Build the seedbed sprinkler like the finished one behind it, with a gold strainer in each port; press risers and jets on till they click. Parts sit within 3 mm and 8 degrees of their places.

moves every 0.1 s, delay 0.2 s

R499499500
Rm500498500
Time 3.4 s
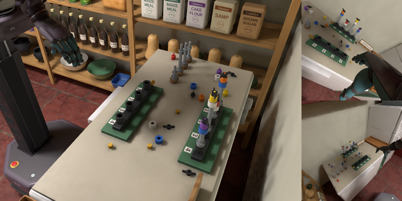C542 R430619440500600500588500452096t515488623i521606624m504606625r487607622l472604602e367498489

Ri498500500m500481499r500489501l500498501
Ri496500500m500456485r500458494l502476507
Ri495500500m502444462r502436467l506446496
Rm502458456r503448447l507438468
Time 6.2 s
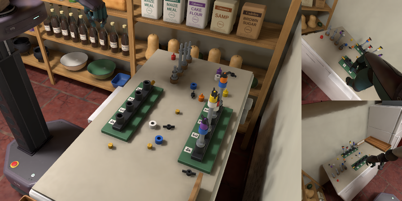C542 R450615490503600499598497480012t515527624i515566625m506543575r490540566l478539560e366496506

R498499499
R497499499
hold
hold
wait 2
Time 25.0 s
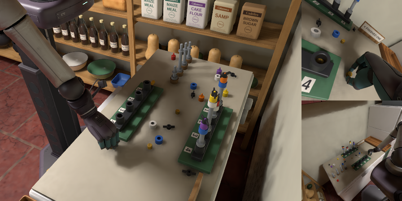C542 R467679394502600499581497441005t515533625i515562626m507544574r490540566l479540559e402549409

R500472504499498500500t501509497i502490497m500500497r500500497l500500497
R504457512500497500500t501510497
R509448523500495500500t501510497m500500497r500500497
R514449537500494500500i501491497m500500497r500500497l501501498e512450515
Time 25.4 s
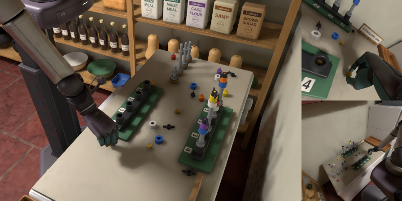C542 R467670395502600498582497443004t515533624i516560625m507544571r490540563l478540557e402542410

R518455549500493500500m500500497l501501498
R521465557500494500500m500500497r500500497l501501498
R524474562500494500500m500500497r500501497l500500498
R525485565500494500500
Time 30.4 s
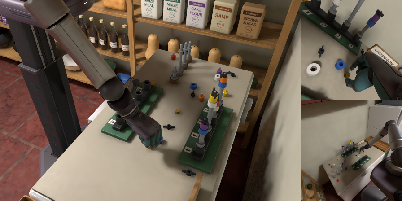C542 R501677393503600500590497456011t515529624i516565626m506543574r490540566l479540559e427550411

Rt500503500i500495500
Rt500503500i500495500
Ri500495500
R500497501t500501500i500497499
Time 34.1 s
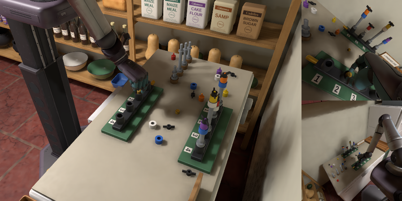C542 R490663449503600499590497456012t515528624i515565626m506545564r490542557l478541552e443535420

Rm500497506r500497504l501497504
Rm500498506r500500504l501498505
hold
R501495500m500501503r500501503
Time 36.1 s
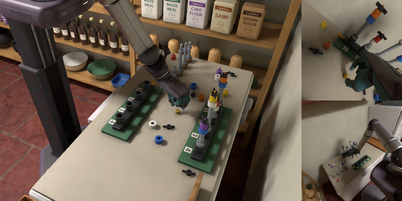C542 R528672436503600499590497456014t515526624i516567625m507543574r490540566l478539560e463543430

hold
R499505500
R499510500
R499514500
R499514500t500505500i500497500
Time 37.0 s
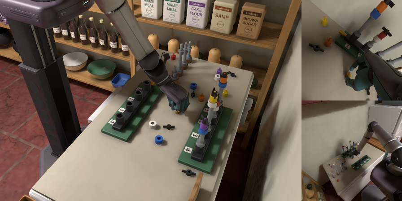C542 R528678436503600499590497456008t515531624i516565625m507543574r490540566l478539560e463549430

Rt500504500i500496500
R499498501t500501500i500499500
R499487501t500504498i500495498m500500499r500500499l500500499
R497473503t500509497i501491497m500500497r500500497l501500497
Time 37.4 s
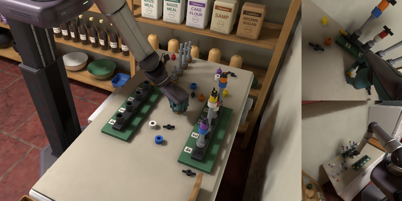C542 R528678436503600499590497456005t515533625i515562626m507543574r490540566l478539560e463549430

R490457509
R481448517t500509497m500500497r500500497l501501497e487449507
R470448527m500500497r500500497l501501497e484449507
R462454535m500500497e483455507
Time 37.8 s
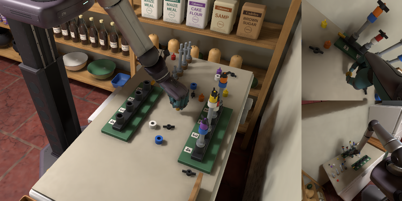C542 R527670437503600499590497456003t515534624i515561625m507543572r490540563l479539557e461538431

R455465541t501508498m500500497r500500497l500500498e485465506
R452475545m500500497r500500497l500500498e489476505
R449486547e494490502
R450497546m500500497r499501498l500501498e501503499
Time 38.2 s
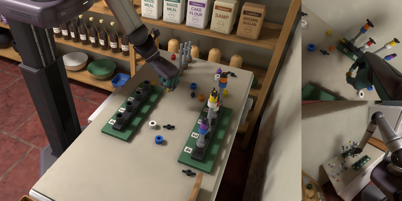C542 R515655449503600499590497456003t515534624i515561625m507544568r491540560l479540554e456525433

R460511537e508520495
R473523525e512532493
R486521513m500501498r500501499l500501499e510528494
R493514506
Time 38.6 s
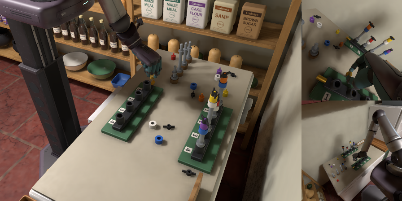C542 R499656463503600499590497456003t515534624i515561625m507544565r490541557l479541552e457529432

hold
Rr500501499
hold
hold
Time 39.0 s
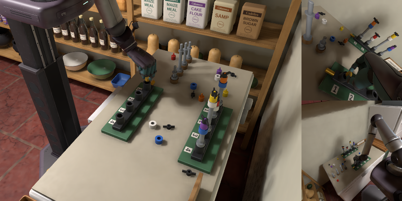C542 R498659465503600499590497456004t515534624i515561625m507545563r490542557l478542551e459533431

R499502500
R498505500
R498508500
R498508500
R499506500
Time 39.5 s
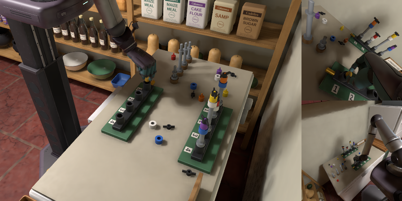C542 R498660465503600499590497456004t515534624i515561625m507545563r490542556l478542551e459535431

R499504500t501506498i501494498
Rt500502499i500498499
Rt500499500i500501500
Rt500497500i500503500
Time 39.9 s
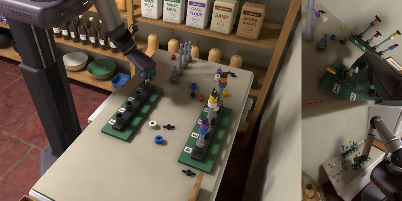C542 R498663465503600499590497456004t515534624i515562625m507545563r490542556l478542551e460537430

Rt500496500i500504500
Rt500497500
Rt500497500i500501500m500499504r500498502l500499502
Rt500497500i500501500m500499507r500498506l500499503
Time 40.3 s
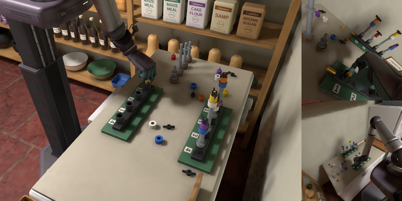C542 R498663465503600499590497456009t515530624i515565625m507545563r490542556l478542551e460537430

R499498501t500499500i500502500m499499510r500498510l501498508
R501488502t500505500i500498500m499500507r500500507
R505476505t500500501i500499501m499500504r500500504
R518466515t500503500i500497500
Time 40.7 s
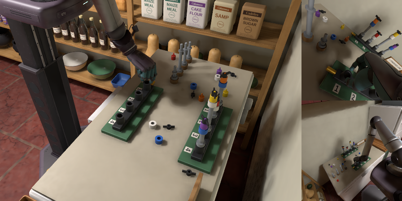C542 R498663465503600499590497456012t515528624i515567625m506543571r490540564l479540557e460536431

R532463525t500498500i499500500e512464531
R546470535e522473538
R553479541t500498500e528485540
R556491544e533498540
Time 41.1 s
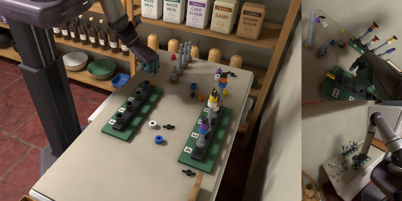C542 R504653470503600499590497456009t515530624i515565625m506543574r490540566l479539559e463525439

R555500543e534509538
R544514534e532522529
R530523524e527529520
R515521513e517525509
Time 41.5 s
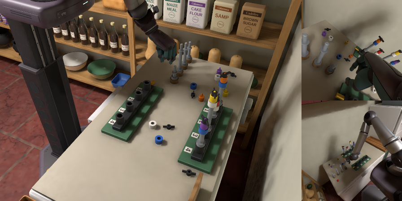C542 R522650483503600499590497456011t515529624i515566625m506543574r490540566l479539559e473526451

hold
R500504501
hold
hold
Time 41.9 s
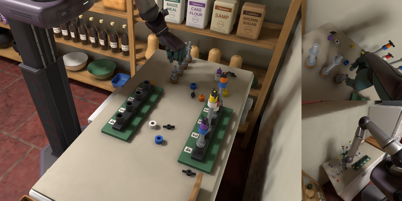C542 R528656488503600499590497456011t515529624i515566625m506543574r490540566l479539559e478533454

hold
R499499499
hold
R499498498
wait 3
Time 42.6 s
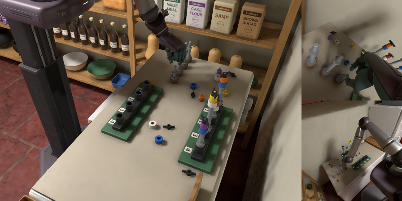C542 R528656488503600499590497456011t515529624i515566625m506543574r490540566l479539559e478533453

hold
R498505500
R498511500
R498518500
R498520499
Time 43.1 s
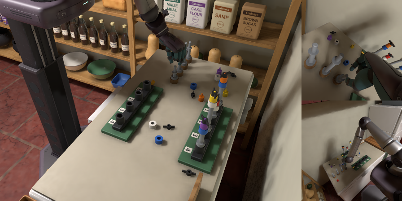C542 R528657488503600499590497456011t515529624i515566625m506543574r490540566l479539559e478534453

R498518499
R498515500t500505500i500496500
R499510500
R499507500i501495500
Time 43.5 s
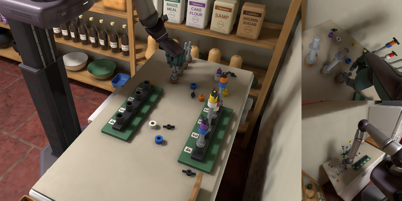C542 R528663488503600499590497456010t515529624i515565625m506543574r490540566l479539559e480539453

Rt500504500i501495500
Rt500504500i501495500
Ri500495500
Rt500501499i500498499
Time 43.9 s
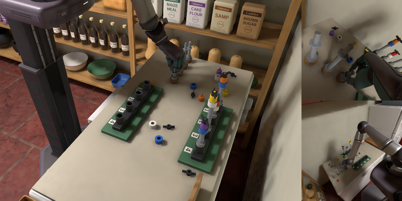C542 R528665488503600499590497456002t515534624i516560626m506543574r490540566l479539559e481541453

R498494500t501505498i501495498m500500499r500500499l500500499
R498487500t501510497i502491497m501500497r500500497l500500497
R499476500
R498467499m500500497r500500497e489471498
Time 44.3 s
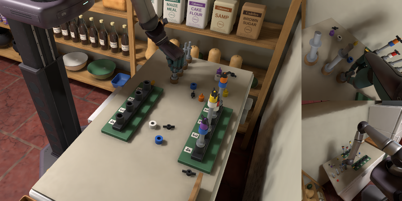C542 R528665488503600499590497456001t515535624i516558625m506543573r490540565l479539559e480540454

R495459495i501491497m500500497r500500497l501501498e483462496
R490453489m500500497l501501498e477457494
R480455479m500500497r500500497l501501498e469455489
R470460470m500500497r500500497l500500498e463457484
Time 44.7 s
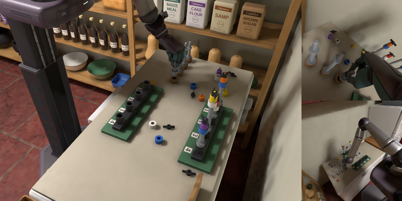C542 R528654487503600499590497456000t515536624i517558625m506543569r490540561l479540556e476529453

R461469462e458463478
R457476457m500500497r500501498l500500498e456469475
R455484456e456476473
R454489455e455482473
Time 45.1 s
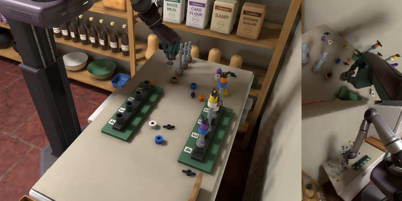C542 R517641476503600499590497456000t515536624i516558625m507544566r491540558l479540553e463516446

R454495454m500501498r499501499l500501499e454488472
R453499454e453493471
R454506455e454501468
R456513458r500501499l500501499e457510467
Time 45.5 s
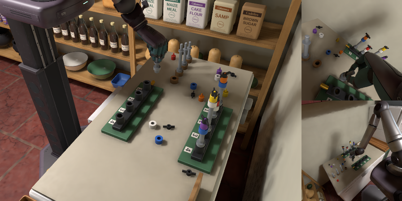C542 R502638461503600499590497456000t515536624i516558625m507544563r490541557l479541552e448511437

R467522468e470522468
R479527480
R490522491
hold
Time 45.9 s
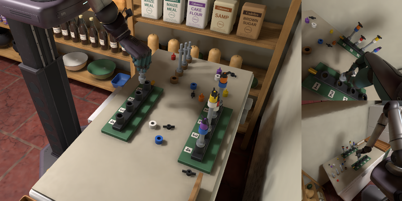C542 R491643450503600499590497456000t515536624i516558625m507545563r490542556l478542551e437516427

hold
hold
hold
hold
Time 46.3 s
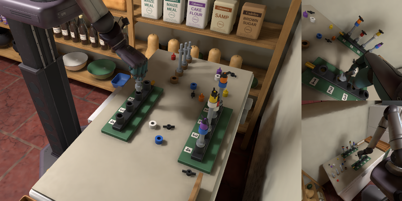C542 R490648448503600499590497456000t515536624i516558625m507545563r490542556l478542551e437520425

hold
hold
R499500501
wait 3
R499502501500500499500
R498505501500500498500
R498508501
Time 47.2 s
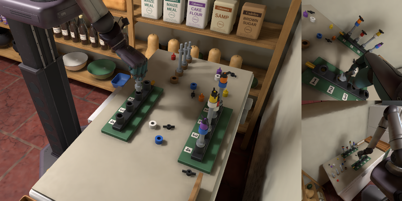C542 R490648449503600499590497456000t515536624i516558625m507545563r490542556l478542551e437520424

R498510501
R499512501500500499500
R499515501
R499516500
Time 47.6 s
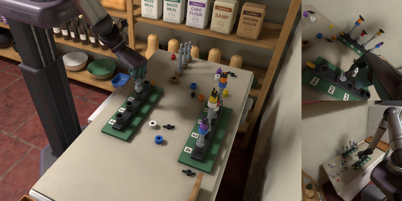C542 R489650449504600499590496456000t515536624i516558625m507545563r490542556l478542551e437524422

R499517500
R499516500
R499517500
R499517500
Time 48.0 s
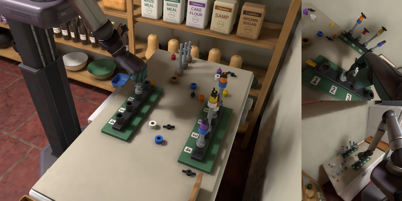C542 R490654449505600499590495456000t515537624i516558625m507545563r490542556l478542551e438529420

R500515500
R500509499
R500503499e498502499
R500498499e497497500
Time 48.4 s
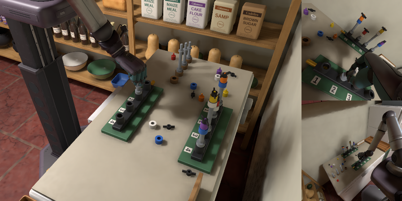C542 R489655449506600498590494456000t514537623i516559625m507545563r490542556l478542551e438529420

R500494500e496495501
hold
R499495501
hold
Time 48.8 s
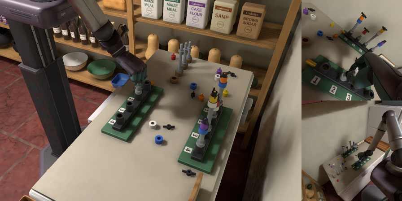C542 R490654449505600499590495456001t515535624i516558625m507545563r490542556l478542551e437528421

Rt501510496i501492497r500501500
hold
hold
Rt501505499i501495499
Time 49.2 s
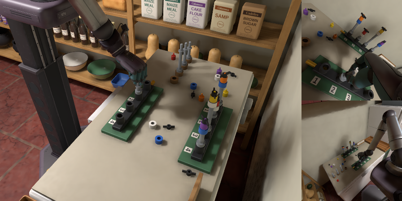C542 R490654449505600499590495456000t515536624i516558625m507545563r490543556l478542551e437528420

Rt500500501i500499500r500499500
R499498500t500498501i500502500
Rt500496500i499504500
Rt500496500i499504500
Rm500500501r500500501l500500501
Rt501498500i500502500m500500504r500500503l500498504
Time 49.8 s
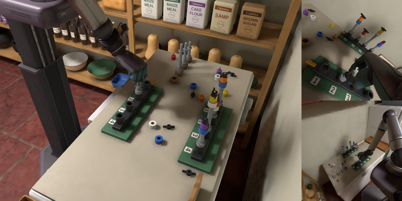C542 R490653449505600499590495456005t514533624i516561626m507545563r490542556l478542551e437527421

Ri500501500m500499504r500499504l500499503
Rt501499500m500499508r500499507l500499504
Rt500499500m500500505
R499492501t500498500i499501500m500501504r500499504l501498504
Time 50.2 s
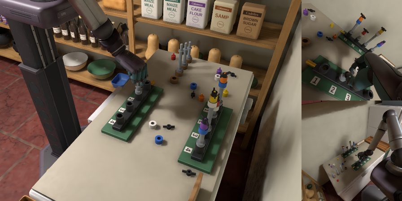C542 R490653449505600499590495456009t515530624i516564626m507544566r490541560l478541554e437527421

R499480501m500500502r500500502
R502464504m500500502r500500502l501499503
R507453510m499500502
R516450520m499500502
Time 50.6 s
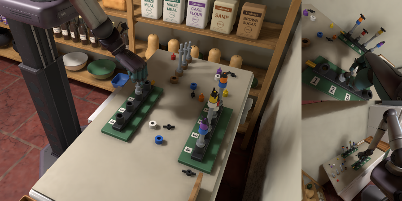C542 R490648449505600499590495456011t515528624i515565626m507544572r490540565l479539558e436522423

R526456531e516453545
R534465541500500501500m500500501e527465546
R539473546e533476544
R541480550e536484543
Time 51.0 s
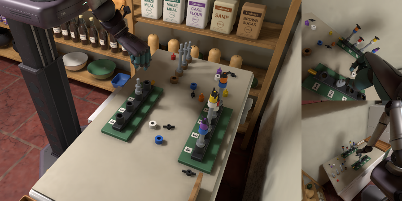C542 R495635455505600499590495456011t515528624i515565626m506543574r490541566l479539559e440506437

R541485551e537491540
R541490552e537498538
R542493551e537503535
R542497551500500501500e537509532
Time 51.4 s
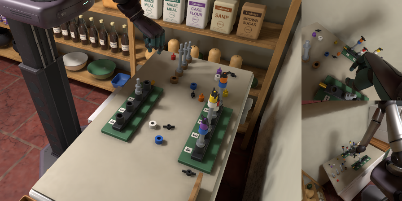C542 R511628473504600499590496456011t515528624i515565626m506544574r490541566l479539559e452502450

R542500551e537514530
R542505551e538520528
R541511550e540526528
R535519543e538530523
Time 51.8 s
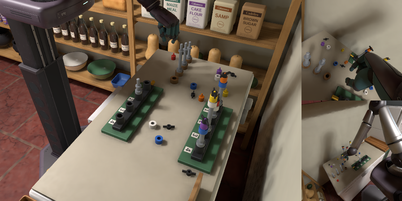C542 R525628490503600499590497456011t515528624i515565626m506544574r490541566l479539559e464506460

R524526530500500500500e533532517
R513526517e524528509
hold
hold
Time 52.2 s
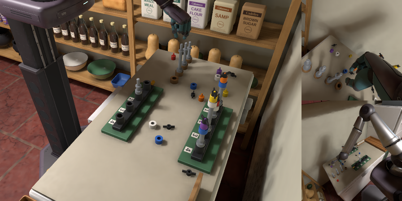C542 R534634501502600499590497456011t515528624i515565626m506544574r490541566l479539559e475515467

R499501500
hold
hold
R499505499
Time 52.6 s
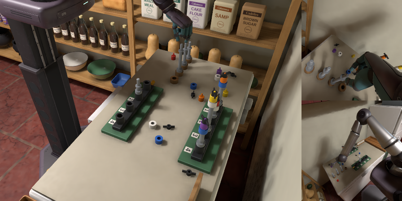C542 R535637502503600499590497456011t515528624i515565626m506544574r490541566l479539559e476517467

R498511498
R498517498
R498519498
R498518499
